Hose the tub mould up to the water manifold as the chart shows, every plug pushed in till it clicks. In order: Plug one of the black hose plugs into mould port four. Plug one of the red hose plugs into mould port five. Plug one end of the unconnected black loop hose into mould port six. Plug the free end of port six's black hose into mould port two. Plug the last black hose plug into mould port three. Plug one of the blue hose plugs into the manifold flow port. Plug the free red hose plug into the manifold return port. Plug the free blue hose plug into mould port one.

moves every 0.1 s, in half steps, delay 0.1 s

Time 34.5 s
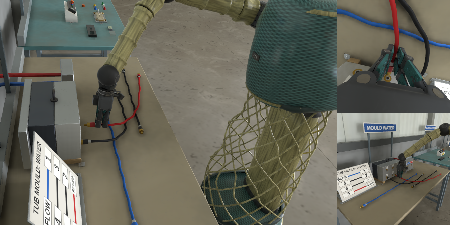C533 R455715542491600497529500404012e509585627

R493502492
R487506485
R484506484502502499500
R484504488
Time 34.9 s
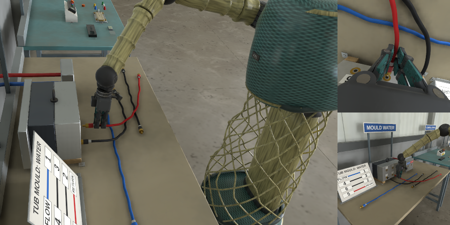C533 R452716540491600498529500404012e509588625

R484502493
R488502495498500501500
R491504496
R491502496
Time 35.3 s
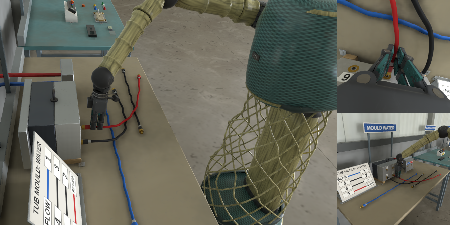C533 R449717539491600497529500404012e509591623

R490500494
R491498496
hold
hold
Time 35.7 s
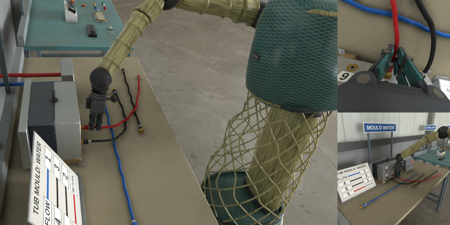C533 R448717538492600498528500404012e509592623

R495498498
hold
R494498497
R491498496
R485496495
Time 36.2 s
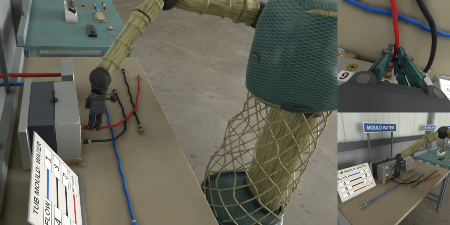C533 R448717538492600498528500404012e509592622

R483496494
R480498493
R479498496
R482498496
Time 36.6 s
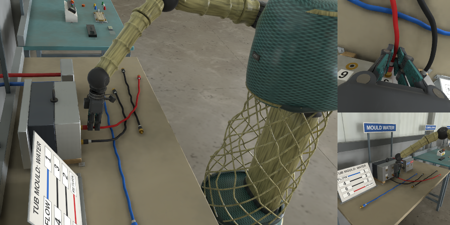C533 R447717538493600498528500404012e509594621

R484496495
hold
hold
R497498499
